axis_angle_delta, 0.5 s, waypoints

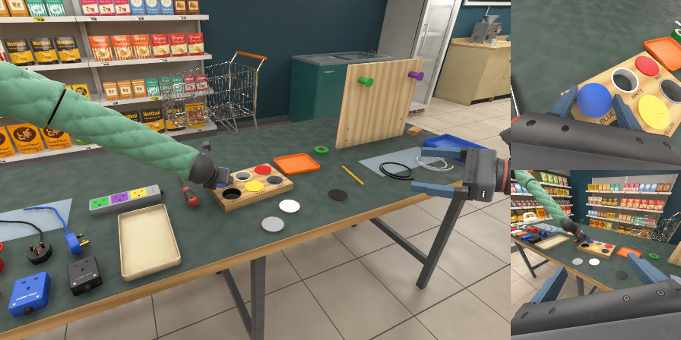R 782 -76 246, 20 96 -20, 95 -14 27, 110. L 847 485 42, 76 14 -63, 18 -98 -1, 64. Camera 145 40 551, 79 36 -50, 41 -91 0

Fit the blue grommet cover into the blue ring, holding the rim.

right position: 0.0 -0.1 0.0
left position: 0.0 0.0 -0.1; rotation: 0.68 -0.46 -0.56 0.1; gripper: 7.6
